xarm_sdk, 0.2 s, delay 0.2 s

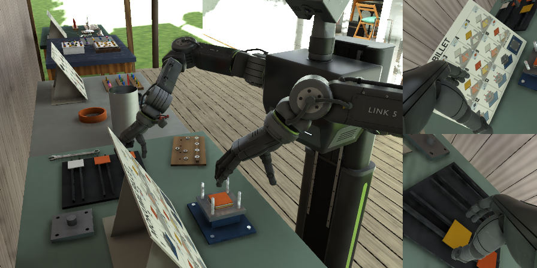R 490 -318 63, -1 0 -100, 97 -23 -1, 56, tips 12 5 105, 20 73 106, 6 73 106, -8 33 55, -18 32 50. L 458 199 244, 0 0 -100, -77 64 0, 81, tips 13 10 103, 18 -89 104, 3 -90 105, -11 -90 102, -24 -88 86. Base. Camera 854 658 619, -49 -76 -42, -84 54 0
right.set_servo_cartesian([489.9, -318.4, 63.3, -179.5, 0.0, 76.9])
right.set_gripper_position(591)
right.move_thumb(12.3, 4.8, 104.9)
right.move_index(20.2, 73.4, 105.7)
right.move_middle(5.8, 73.5, 105.6)
right.move_ring(-7.9, 33.5, 55.5)
right.move_little(-18.1, 32.4, 49.6)
left.set_servo_cartesian([458.0, 199.1, 243.8, -179.8, 0.0, -129.8])
left.set_gripper_position(850)
left.move_thumb(12.6, 10.3, 103.3)
left.move_index(17.7, -89.1, 104.2)
left.move_middle(3.4, -89.6, 105.2)
left.move_ring(-10.5, -90.1, 102.1)
left.move_little(-23.7, -87.9, 85.7)
base.move(0.0, 0.0, 0.0)

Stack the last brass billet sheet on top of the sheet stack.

right.set_servo_cartesian([493.6, -330.1, 50.6, -179.9, 0.1, 76.7])
right.set_gripper_position(594)
right.move_thumb(12.2, 4.6, 104.9)
right.move_index(20.2, 73.5, 105.7)
right.move_middle(5.7, 73.3, 105.6)
right.move_ring(-7.9, 33.5, 55.6)
right.move_little(-17.8, 32.4, 49.3)
left.set_servo_cartesian([457.8, 199.5, 243.3, -179.9, 0.0, -129.8])
base.move(0.0, 0.1, 0.0)
